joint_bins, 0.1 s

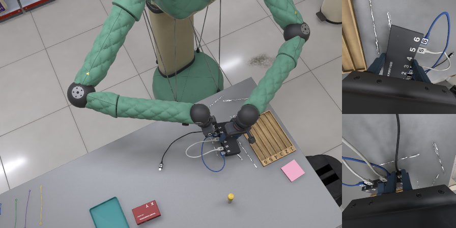R joints 48 65 -63 117 -106 72 159, 658 -324 75, 10 24 -97, -93 36 -1, 15. L joints 61 5 -75 81 -110 80 52, 736 -280 63, -9 -33 -94, -29 -90 34, 70. Torso joints 837. Camera 1145 -765 1692, -37 19 -91, 57 82 -6

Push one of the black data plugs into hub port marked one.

129 127 128 127 129 129 127 0 128 128 128 128 128 128 128 138 128
